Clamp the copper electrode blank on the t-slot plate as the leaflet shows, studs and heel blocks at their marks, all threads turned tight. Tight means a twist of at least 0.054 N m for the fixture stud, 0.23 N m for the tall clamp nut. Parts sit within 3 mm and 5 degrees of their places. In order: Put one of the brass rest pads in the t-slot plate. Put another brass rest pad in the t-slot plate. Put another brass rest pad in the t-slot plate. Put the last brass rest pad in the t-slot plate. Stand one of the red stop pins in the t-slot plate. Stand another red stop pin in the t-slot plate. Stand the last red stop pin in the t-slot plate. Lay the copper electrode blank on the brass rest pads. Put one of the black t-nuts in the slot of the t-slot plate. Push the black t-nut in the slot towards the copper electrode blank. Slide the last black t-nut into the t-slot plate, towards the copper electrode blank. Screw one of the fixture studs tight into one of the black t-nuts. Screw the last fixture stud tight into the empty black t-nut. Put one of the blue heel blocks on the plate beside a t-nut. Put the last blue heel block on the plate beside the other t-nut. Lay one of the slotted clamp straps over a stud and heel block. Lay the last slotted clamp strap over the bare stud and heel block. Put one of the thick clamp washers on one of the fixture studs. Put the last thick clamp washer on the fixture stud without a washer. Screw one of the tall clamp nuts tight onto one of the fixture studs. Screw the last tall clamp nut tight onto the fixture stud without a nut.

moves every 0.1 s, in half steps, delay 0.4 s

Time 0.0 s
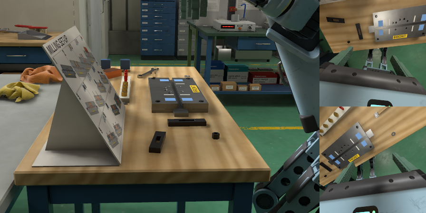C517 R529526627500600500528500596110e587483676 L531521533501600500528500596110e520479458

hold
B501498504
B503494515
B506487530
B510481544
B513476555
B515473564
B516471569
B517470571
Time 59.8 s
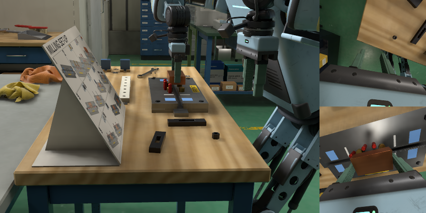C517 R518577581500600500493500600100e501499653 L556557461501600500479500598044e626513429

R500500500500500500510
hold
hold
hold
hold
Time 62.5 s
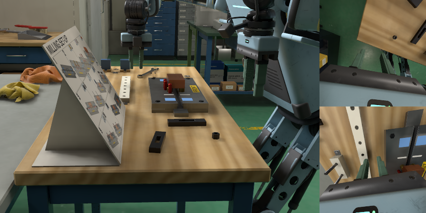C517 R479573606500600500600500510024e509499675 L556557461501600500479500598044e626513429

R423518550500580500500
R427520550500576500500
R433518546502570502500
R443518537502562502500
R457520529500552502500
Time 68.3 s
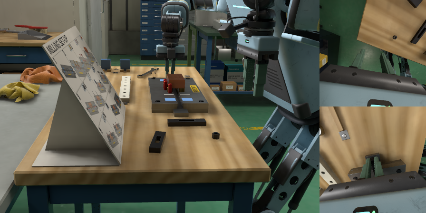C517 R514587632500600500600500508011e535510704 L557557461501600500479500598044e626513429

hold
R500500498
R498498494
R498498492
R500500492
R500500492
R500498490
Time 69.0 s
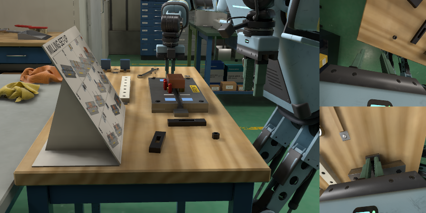C517 R514587633500600500600500508011e536510704 L556557461501600500479500598044e626513429

R502500490
R502500488
R500498488
R500498490
R500498492500500500510
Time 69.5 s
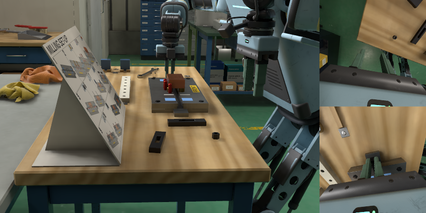C517 R514587631500600501600500507011e533510702 L556557461501600500479500598044e626513429

hold
R500500498
hold
hold
hold
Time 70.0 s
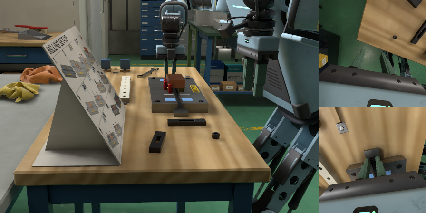C517 R514586628500600501600500508021e530509700 L556557461501600500479500598044e626513429

R500498504500500500503
R500494510500500500519
R498490514
R496490516500500500540
R484492512500500500540
R466494507500500500540
R446498505500500500540
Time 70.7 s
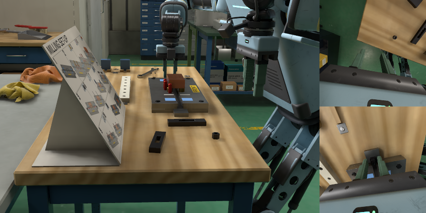C517 R514586629500600501600500508035e531509701 L556557461501600500479500598044e626513429

R436500504500500500527
R446510501e480494486
R464516499e482494486
R484512500
R496504500
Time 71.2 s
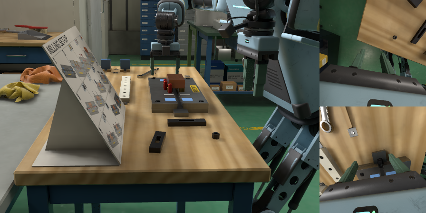C517 R507584632500600500600500508097e532509702 L556557461501600500479500598044e626513429

R500500500
hold
hold
R500500498
R502500494
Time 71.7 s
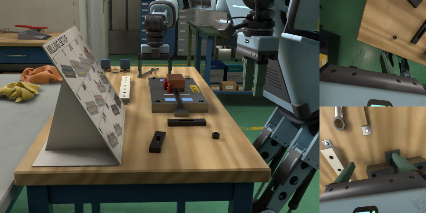C517 R499587632501600500600499508110e529508699 L556557461501600500479500598044e626513429

R502500492
R502500490498500500500
R502500490
R502500490
R500500488
R500500488
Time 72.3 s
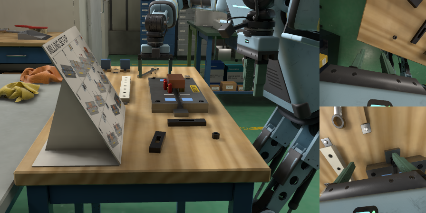C517 R499586630500600500600500508110e528508698 L556557461501600500479500598044e626513429

R500500490498500500500
R502500490
R502502490
R500502492
R500500494
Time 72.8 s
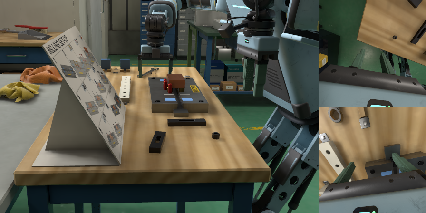C517 R499586627500600499600500508110e526508697 L556557461501600500479500598044e626513429

hold
hold
hold
R500500494
R500500488
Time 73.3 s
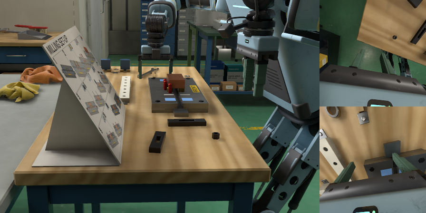C517 R499587625500600499600500508110e525508695 L556557461501600500479500598044e626513429

R501500478
R501500470
R501500462e471490471
R501500458
R503498456
R503498456498502502500
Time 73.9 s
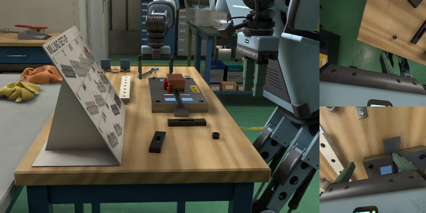C517 R499587623500600499600500508110e523508693 L556557461501600500479500598044e626513429

R501500458
R501500462500500500500
R501500470
R499500478
R500500486
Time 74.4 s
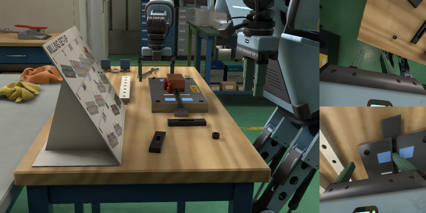C517 R500586610500600498600500507110e515506684 L556557461501600500479500598044e626513429

R500500492
hold
hold
hold
R498490500
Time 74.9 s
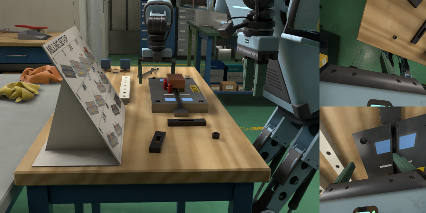C517 R501587605500600499600500507110e510506678 L556557461501600500479500598044e626513429

R498478500500502500500
R490474506500510500500
R480478514500520500460e510484514
R461482529500532500460
R441484541500542500460
R417490550500550498460
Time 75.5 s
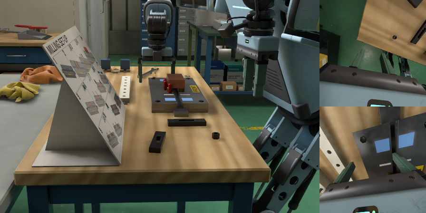C517 R501585604500600499600500507110e510505678 L556557461501600500479500598044e626513429

R399490552500554498460
R389494549500558500463e496498494
R383496541502562500500
R379498531502564500500
R378502519500564500500
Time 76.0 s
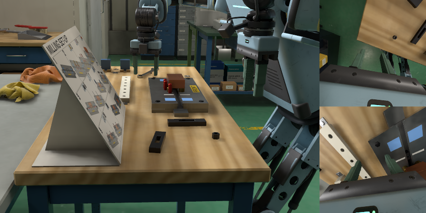C517 R487580612500600498597500474062e514504683 L556557461501600500479500598044e626513429

R386506509500558502500
R394506501502552502500
R406506492502546502500
R418508488502540502500
R428510488502536502500
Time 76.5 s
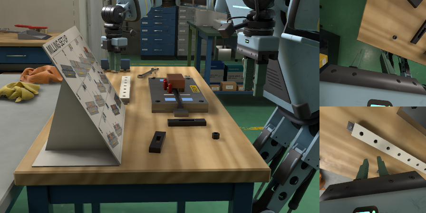C517 R455579622501600499566498425025e509505675 L556557461501600500479500598044e626513429

R442514487502534502500
R454516485500532502500
R474518489500520502500
R490520494
R498514500502502502500
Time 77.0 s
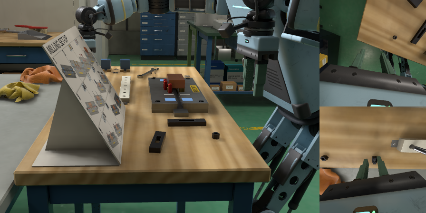C517 R431581621501600499529499404025e499512653 L556557461501600500479500598044e626513429

hold
hold
hold
R498510498
R496520496
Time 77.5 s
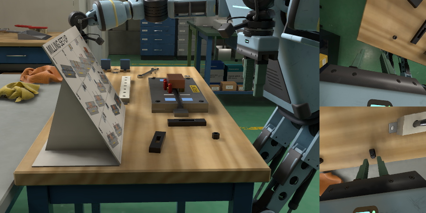C517 R424586618500600499513499401025e498518640 L556557461501600500479500598044e626513429

R498526496
R500524500
R500514500
R500504500500500500475
R500500500
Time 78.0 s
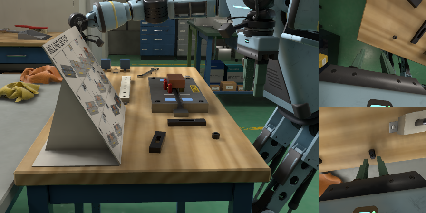C517 R424587618500600500513500401025e498519638 L556557461501600500479500598044e626513429

hold
hold
R500498500
R500492500500498500500
R504482498500496500500
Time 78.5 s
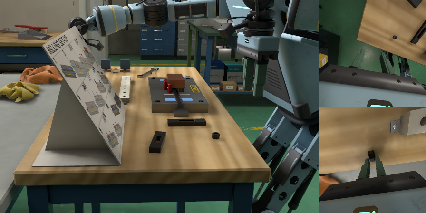C517 R424591618500600500513500401011e498521636 L556557461501600500479500598044e626513429

R518472490500492500500
R534464481498486500500
R549458473498482498500e510446564
R561450467500480498500
R567444460500476498500
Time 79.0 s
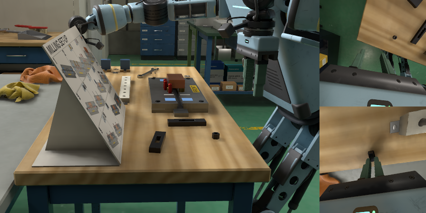C517 R424589618500600500514500401011e498520638 L556557461501600500479500598044e626513429

R571444458498472498500
R567452458498470498500
R561466461500468498500
R559482459500464498500
R563496452500462500500
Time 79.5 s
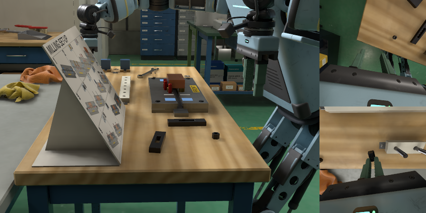C517 R436578611499600500529500404011e500506654 L556557461501600500479500598044e626513429

R575506442500462500500
R588510430500462500500
R596512420500460498500e493490472
R596514416500460498500
R594514412500460500500
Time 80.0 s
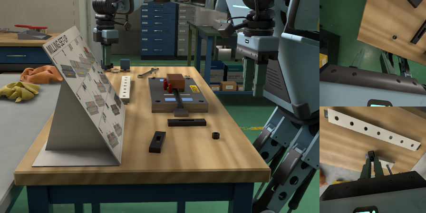C517 R454569601500600499557500418011e503500660 L556557461501600500479500598044e626513429

R594516410500460500500
R590514408500462500500
R586514404500464500500e490504414
R582514400500464500500e496502404
R582514398500466498500e502508398
